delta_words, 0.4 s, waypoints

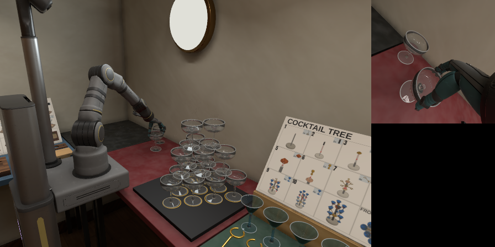R -167 517 1389, 0 100 0, 78 0 62, 77, tips 13 -8 104, 17 82 106, 3 82 106. Base. Camera 1447, 0 31 95, 100 -2 0

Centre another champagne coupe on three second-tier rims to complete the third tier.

R right 57 up 99 near 92 cw 7 close 15t502535501i499477501m500493500 B500500500
